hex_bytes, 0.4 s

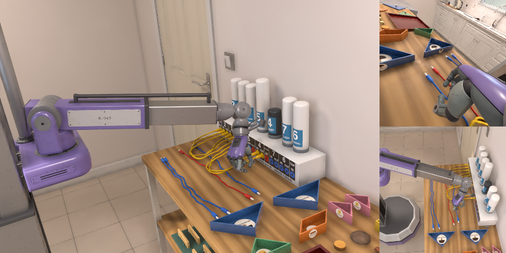R 146 710 1229, 29 95 -8, -60 12 -79, 7, tips 17 29 104, 18 66 105, 6 37 86, -9 32 79, -18 32 70. Base. Camera 767, -4 38 92, 99 11 0

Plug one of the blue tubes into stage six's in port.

8B29478E86E585BB99ED5800800800800800800800800800800800800800800800800800800
